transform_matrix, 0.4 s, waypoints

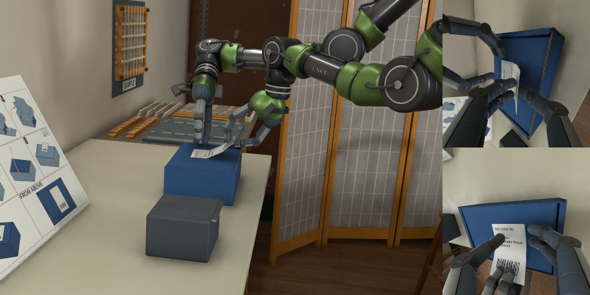R 661 -171 913, -1 34 -94, 3 -94 -34, 37, tips 0 -27 145, 12 27 147, -12 27 146. L 576 -147 920, 69 2 -72, -72 -2 -69, 3, tips 0 11 146, 12 -8 147, -12 -10 147. Base. Camera 446 1099 1209, 12 -96 -24, -99 -14 6
right matrix: 0.999 0.033 -0.012 0.661 0.035 -0.940 0.340 -0.171 0.000 -0.340 -0.940 0.913; gripper: 0.037; thumb: 0.000 -0.027 0.145; index: 0.012 0.027 0.147; middle: -0.012 0.027 0.146
left matrix: 0.034 -0.724 0.689 0.576 -0.999 -0.024 0.023 -0.147 0.000 -0.689 -0.724 0.920; gripper: 0.003; thumb: 0.000 0.011 0.146; index: 0.012 -0.008 0.147; middle: -0.012 -0.010 0.147
base: 0.000 0.000 0.000

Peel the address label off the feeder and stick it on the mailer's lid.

right matrix: 0.999 0.033 -0.012 0.661 0.035 -0.940 0.341 -0.172 0.000 -0.341 -0.940 0.896; index: 0.012 0.027 0.146; middle: -0.012 0.027 0.147
left matrix: 0.034 -0.724 0.689 0.576 -0.999 -0.025 0.023 -0.147 0.001 -0.689 -0.724 0.920; gripper: 0.000; thumb: 0.000 0.003 0.142; index: 0.012 -0.001 0.144; middle: -0.012 -0.003 0.145
